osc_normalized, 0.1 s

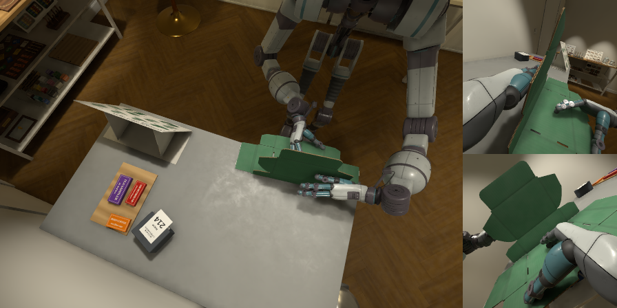R 579 38 869, 51 81 -29, 86 -49 16, 119, tips 22 -14 152, 30 130 154, 5 130 155. L 697 98 940, -47 -54 -70, -64 75 -15, 35, tips 72 -128 92, 38 -177 119, 6 -189 126. Base. Camera 1076 -120 1893, -34 -18 -93, -36 93 -5

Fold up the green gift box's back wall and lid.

[0.000, 0.000, 0.000, 0.000, 0.000, 0.000, -1.00, 0.000, 0.000, 0.000, 0.000, 0.000, 0.000, 0.000, 0.000, 0.000, -0.097, -0.011, -0.023, 0.007, 0.052, 0.006, 0.41, 0.000, 0.000, 0.000, 0.000, 0.000, 0.000, 0.000, 0.000, 0.000, 0.000, 0.000, 0.000]
